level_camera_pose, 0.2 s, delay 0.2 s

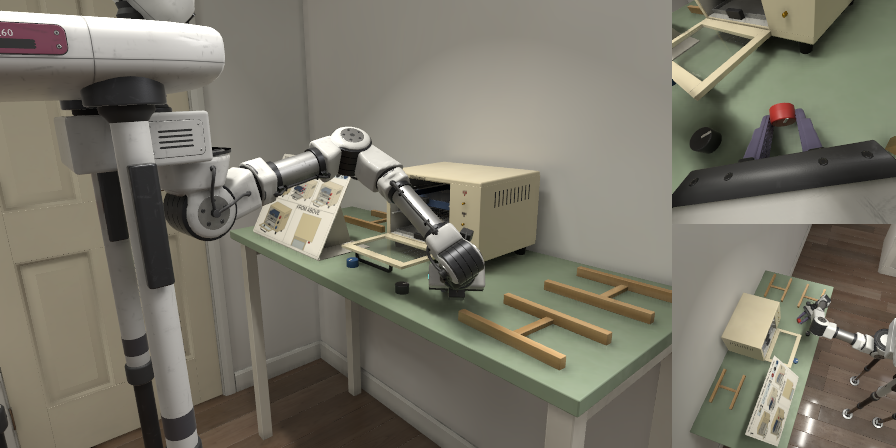R 250 414 981, 15 56 82, 98 0 -18, 32. Base. Camera 430, -1 25 97, 100 4 0
R562604495515556582598500482032 B500500500

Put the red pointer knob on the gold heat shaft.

R562602495515556582598500482000
